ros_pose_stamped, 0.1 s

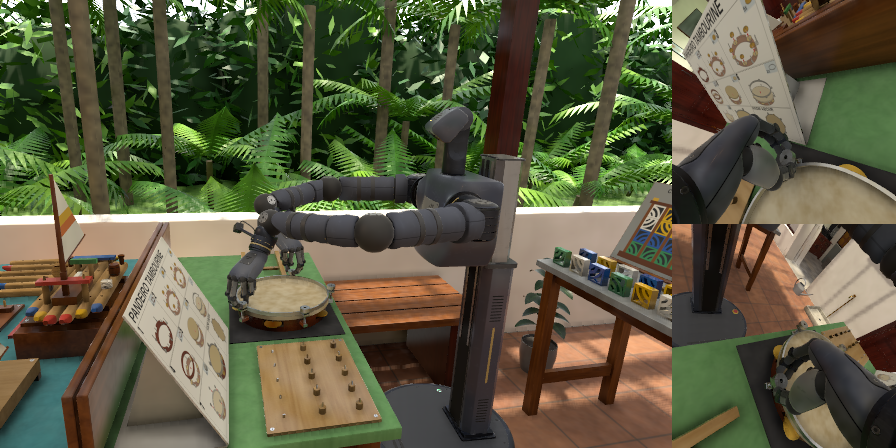R 548 -29 69, 0 -1 -100, -67 74 -1, 17, tips 14 31 123, 23 64 124, 6 63 124, -10 40 63, -21 39 57. L 696 198 69, -1 0 -100, -64 -77 0, 18, tips 16 -31 124, 23 -64 124, 6 -64 124, -10 -40 63, -21 -39 57. Base. Camera 651 1300 581, -17 -95 -26, -99 17 4
right_pose: {position: {x: 0.5478, y: -0.0287, z: 0.0688}, orientation: {x: 0.361, y: -0.932, z: 0.005, w: 0.001}}
right_gripper: {position: 0.0169}
right_thumb: {thumb_x: 0.0137, thumb_y: 0.0315, thumb_z: 0.1234}
right_index: {index_x: 0.0234, index_y: 0.0639, index_z: 0.1243}
right_middle: {middle_x: 0.0062, middle_y: 0.0628, middle_z: 0.1238}
right_ring: {ring_x: -0.0097, ring_y: 0.0403, ring_z: 0.0629}
right_little: {little_x: -0.0209, little_y: 0.0388, little_z: 0.0569}
left_pose: {position: {x: 0.6957, y: 0.1979, z: 0.0692}, orientation: {x: 0.939, y: -0.343, z: -0.004, w: 0.000}}
left_gripper: {position: 0.0178}
left_thumb: {thumb_x: 0.0158, thumb_y: -0.0310, thumb_z: 0.1235}
left_index: {index_x: 0.0231, index_y: -0.0642, index_z: 0.1242}
left_middle: {middle_x: 0.0055, middle_y: -0.0636, middle_z: 0.1238}
left_ring: {ring_x: -0.0097, ring_y: -0.0402, ring_z: 0.0633}
left_little: {little_x: -0.0209, little_y: -0.0393, little_z: 0.0573}
base: {forward: 0.0000, left: 0.0000, turn_left: 0.000}

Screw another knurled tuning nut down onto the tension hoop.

right_pose: {position: {x: 0.5471, y: -0.0282, z: 0.0698}, orientation: {x: 0.138, y: -0.990, z: 0.001, w: 0.001}}
right_gripper: {position: 0.0017}
right_thumb: {thumb_x: 0.0170, thumb_y: 0.0461, thumb_z: 0.1196}
right_index: {index_x: 0.0223, index_y: 0.0570, index_z: 0.1226}
right_middle: {middle_x: 0.0062, middle_y: 0.0570, middle_z: 0.1220}
right_ring: {ring_x: -0.0097, ring_y: 0.0404, ring_z: 0.0607}
right_little: {little_x: -0.0199, little_y: 0.0388, little_z: 0.0547}
left_pose: {position: {x: 0.6965, y: 0.1999, z: 0.0701}, orientation: {x: 0.841, y: -0.542, z: 0.001, w: -0.001}}
left_gripper: {position: 0.0022}
left_thumb: {thumb_x: 0.0167, thumb_y: -0.0456, thumb_z: 0.1197}
left_index: {index_x: 0.0224, index_y: -0.0584, index_z: 0.1232}
left_middle: {middle_x: 0.0061, middle_y: -0.0579, middle_z: 0.1221}
left_ring: {ring_x: -0.0098, ring_y: -0.0404, ring_z: 0.0611}
left_little: {little_x: -0.0204, little_y: -0.0400, little_z: 0.0562}
